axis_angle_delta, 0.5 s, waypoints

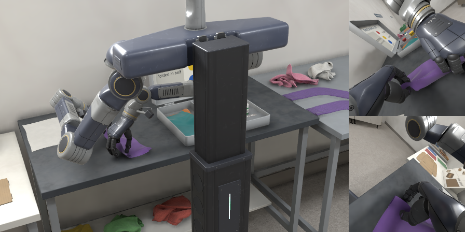R 312 183 18, -1 0 -100, -15 99 1, 30, tips 15 25 124, 24 70 125, 7 70 125, -10 41 66, -22 39 59. L 467 199 41, 4 -20 -98, -17 96 -21, 0, tips 15 -45 122, 23 -57 125, 6 -58 123, -11 -43 56, -22 -42 51. Base. Camera -1145 629 924, 81 -38 -45, -44 -90 -3

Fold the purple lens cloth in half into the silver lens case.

right position: 0.0 -0.1 -0.1; gripper: 2.5; thumb: 0.0 0.2 0.0; index: 0.0 -0.4 0.0; middle: 0.0 -0.4 0.0; ring: 0.0 0.0 0.0; little: 0.0 0.0 0.0
left position: 0.0 -0.1 0.0; gripper: 0.1; thumb: 0.2 -1.0 -0.4; index: -0.1 0.7 -0.3; middle: 0.0 0.3 -0.1; ring: 0.0 0.0 0.0; little: 0.1 0.1 0.1
base: 0.0 0.0 0.0
